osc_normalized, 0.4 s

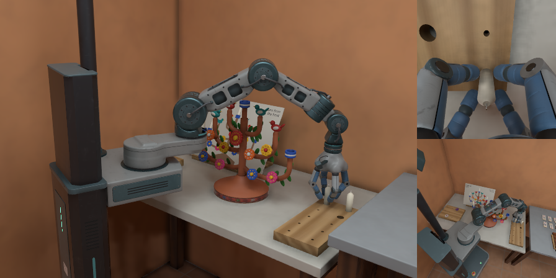R 612 -299 65, 0 0 -100, 44 90 0, 33, tips 0 -26 157, 26 0 158, 0 26 158, -26 0 157. Base. Camera -502 -1307 712, 50 81 -30, 85 -52 2

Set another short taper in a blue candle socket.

[0.000, -0.003, -0.053, 0.000, 0.000, 0.000, 0.59, 0.000, 0.000, 0.000, 0.000, 0.000, 0.000, 0.000, 0.000, 0.000, 0.000, 0.000, 0.000, 0.000, 0.000, 0.000]
